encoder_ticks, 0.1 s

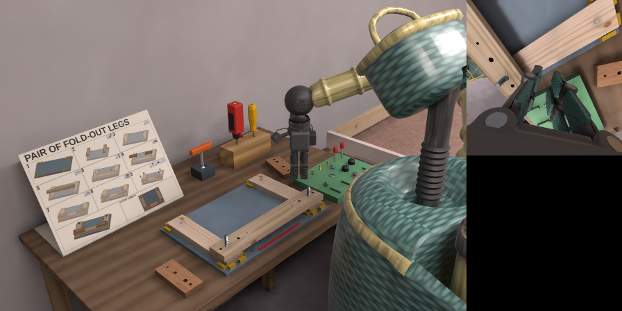R joints 127 46 53 116 110 72 4, 659 -198 96, 0 0 -100, 81 -58 0, 19. Torso joints 503. Camera -418 644 862, 77 -44 -46, -52 -85 -5
3491,2569,2651,3365,3295,2868,2094,19,503

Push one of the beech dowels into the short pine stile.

3496,2597,2625,3331,3290,2873,2129,19,503
